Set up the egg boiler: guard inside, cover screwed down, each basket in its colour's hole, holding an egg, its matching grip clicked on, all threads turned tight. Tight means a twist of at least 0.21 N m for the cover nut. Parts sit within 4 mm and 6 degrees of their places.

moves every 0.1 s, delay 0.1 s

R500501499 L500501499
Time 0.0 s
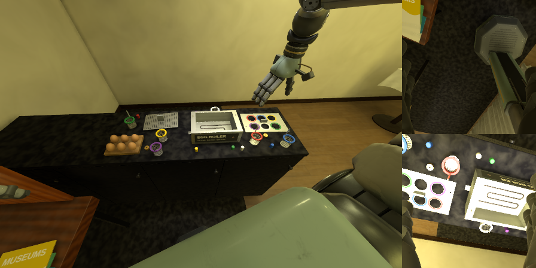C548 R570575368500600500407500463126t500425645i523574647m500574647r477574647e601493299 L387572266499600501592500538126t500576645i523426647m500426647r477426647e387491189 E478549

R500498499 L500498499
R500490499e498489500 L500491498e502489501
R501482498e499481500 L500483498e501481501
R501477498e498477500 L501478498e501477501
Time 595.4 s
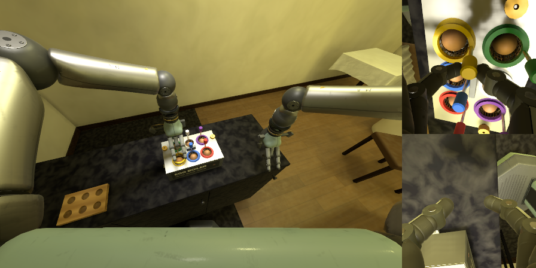C551 R574643339500600500519500402034t500473645i523601630m500525647r477601631e622538295 L469634342504598479469521593011t500515643i523416643m500486646r477415642e414530315 E500552

L499501503496500499500
hold
Lr500499499
L498500498
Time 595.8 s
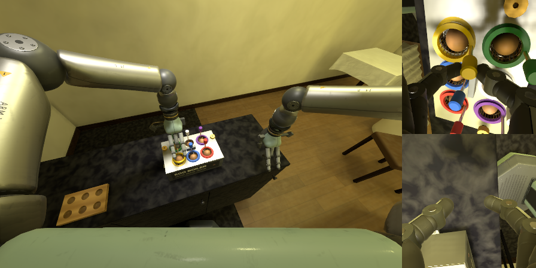C551 R574643339500600500519500402034t500473645i523601630m500525647r477601631e621538294 L469634343505597475470525592011t500515643i523416643m500486646r477416643e415531316 E500552

L499500496504500501500
L500500493507500502500r500502501
L501501491509500502500
L501501491509500501500e495492496
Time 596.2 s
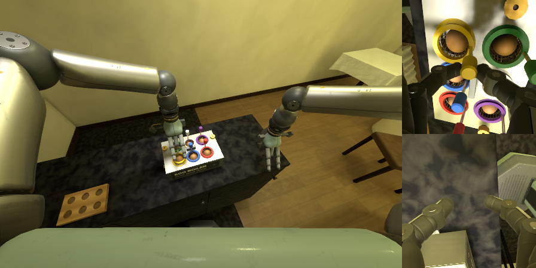C551 R574643339500600500519500402034t500473645i523601630m500525647r477601631e621538294 L470635341503599484469516594011t500515643i523416643m500486646r477417643e413529315 E500552

L501502493507500501500
L500502494506500501500
L500503496504500500500
L500503497502500500500
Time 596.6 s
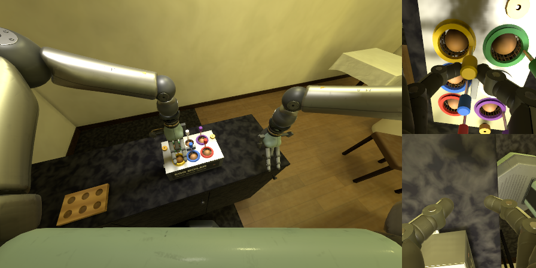C551 R574643339500600500519500402034t500473645i523601630m500525647r477601631e621538295 L470635339501600493469507595011t500515643i523416643m500486646r477418643e411528314 E500552

hold
L499501498
L499501498
hold
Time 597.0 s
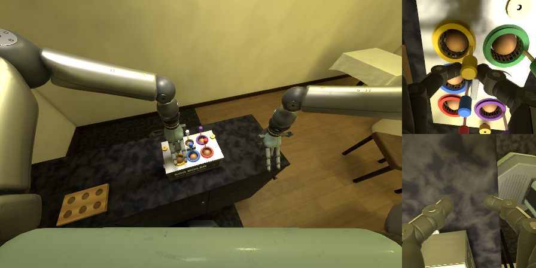C551 R574643339500600500519500402034t500473645i523601630m500525647r477601631e621538294 L470636339501600494469506595011t500515643i523416643m500486646r477418643e411528314 E500552

hold
Lt500483492i500497499m500527486
Lt500501500i500499500m500501500
Lm500500501
Li500502501m500500499
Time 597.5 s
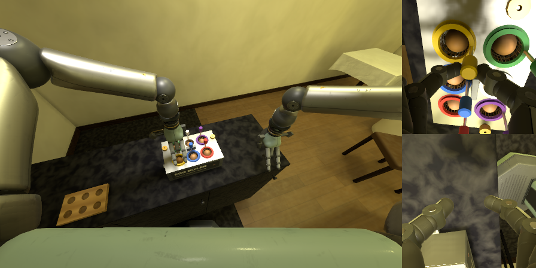C551 R574643339500600500519500402034t500473645i523601630m500525647r477601631e622538295 L470636339501600494469506595014t500517644i523415643m500485647r477418643e411528314 E500552

Lt500500499m500500499
Lt500501500i500501500m500499499r500499499
Lt500505500i500495497m500494500r500495497
Lt500510501i500488492m500490500r500488492
